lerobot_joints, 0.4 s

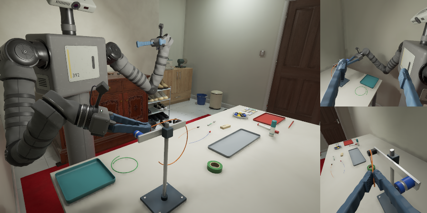R joints 18 16 8 116 -143 93 -61, 587 -178 242, 61 72 -33, 76 -65 0, 0. L joints 25 38 44 125 -83 121 -59, 286 294 500, 11 -99 -7, -99 -10 -10, 124. Camera 879 -602 481, -47 83 -31, 86 50 2
{"right_j1.pos": 17.8, "right_j2.pos": 16.5, "right_j3.pos": 7.7, "right_j4.pos": 115.8, "right_j5.pos": -142.7, "right_j6.pos": 93.1, "right_j7.pos": -61.1, "right_grip.pos": 0, "left_j1.pos": 25.2, "left_j2.pos": 38.4, "left_j3.pos": 43.7, "left_j4.pos": 124.8, "left_j5.pos": -83.0, "left_j6.pos": 120.9, "left_j7.pos": -59.3, "left_grip.pos": 100}

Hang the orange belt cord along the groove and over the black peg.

{"right_j1.pos": 7.7, "right_j2.pos": 11.3, "right_j3.pos": 11.8, "right_j4.pos": 115.2, "right_j5.pos": -140.0, "right_j6.pos": 85.1, "right_j7.pos": -68.0, "right_grip.pos": 0, "left_j1.pos": 25.2, "left_j2.pos": 38.5, "left_j3.pos": 43.7, "left_j4.pos": 124.8, "left_j5.pos": -83.0, "left_j6.pos": 120.9, "left_j7.pos": -59.3, "left_grip.pos": 100}
